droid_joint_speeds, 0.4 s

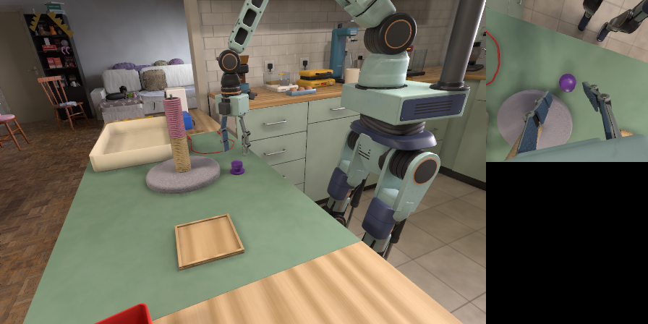R joints 13 43 3 107 -5 30 -48, 500 -83 93, 0 0 -100, -67 74 0, 75. Torso joints 443. Base. Camera 627 731 409, -17 -90 -41, -98 21 -5

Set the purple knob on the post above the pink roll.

[0.00, 0.04, 0.00, -0.01, 0.00, -0.02, 0.00, 0.46, -0.001, 0.000, 0.000, 0.000]
